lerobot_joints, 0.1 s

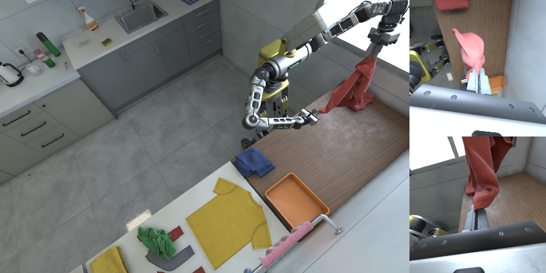R joints 70 53 -93 113 -32 27 -85, 382 -10 235, 1 96 -29, 100 -1 1, 3. L joints 144 28 -101 72 126 -109 -62, 420 154 596, 19 -6 -98, 93 -32 20, 3. Torso joints 461. Base. Camera 706 -923 1345, -49 18 -86, 55 82 -14
{"right_j1.pos": 70.0, "right_j2.pos": 52.8, "right_j3.pos": -93.2, "right_j4.pos": 112.5, "right_j5.pos": -31.6, "right_j6.pos": 26.8, "right_j7.pos": -84.8, "right_grip.pos": 3, "left_j1.pos": 144.0, "left_j2.pos": 28.3, "left_j3.pos": -100.5, "left_j4.pos": 72.0, "left_j5.pos": 125.9, "left_j6.pos": -108.9, "left_j7.pos": -61.5, "left_grip.pos": 2, "t1.pos": 460.7, "forward.pos": 0.0, "left.pos": 0.0, "turn_left.pos": 0.0}

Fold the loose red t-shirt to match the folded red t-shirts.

{"right_j1.pos": 82.4, "right_j2.pos": 55.6, "right_j3.pos": -102.4, "right_j4.pos": 116.3, "right_j5.pos": -36.3, "right_j6.pos": 26.9, "right_j7.pos": -75.4, "right_grip.pos": 5, "left_j1.pos": 145.0, "left_j2.pos": 29.1, "left_j3.pos": -101.3, "left_j4.pos": 73.6, "left_j5.pos": 126.1, "left_j6.pos": -108.9, "left_j7.pos": -56.6, "left_grip.pos": 2, "t1.pos": 461.8, "forward.pos": 0.0, "left.pos": 0.0, "turn_left.pos": 0.0}
